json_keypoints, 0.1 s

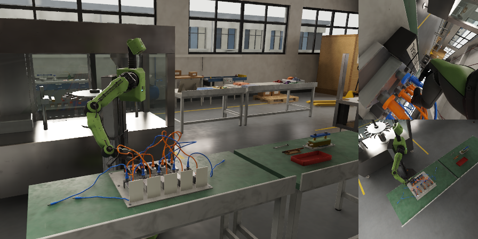R 283 -464 944, 97 -4 -22, -2 97 -23, 11, tips 18 29 106, 17 66 108, 7 44 71, -10 40 64. Base. Camera 873 -2045 1629, -21 95 -24, 97 22 1
{"arm": {"points": [166.3, -459.5, 970.9, 283.5, -479.0, 947.9, 283.0, -448.4, 940.8], "thumb": [18.1, 28.7, 106.2], "index": [17.5, 65.8, 107.6], "middle": [6.5, 44.3, 71.0], "ring": [-10.1, 40.1, 63.7]}, "base": [0.0, 0.0, 0.000]}

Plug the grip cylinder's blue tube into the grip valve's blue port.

{"arm": {"points": [156.0, -463.8, 975.9, 274.0, -478.6, 953.6, 272.5, -448.2, 947.1], "thumb": [17.7, 28.5, 106.2], "index": [17.9, 66.2, 108.1], "middle": [6.5, 44.3, 73.3], "ring": [-10.2, 40.4, 65.3]}, "base": [0.1, 0.0, 0.000]}
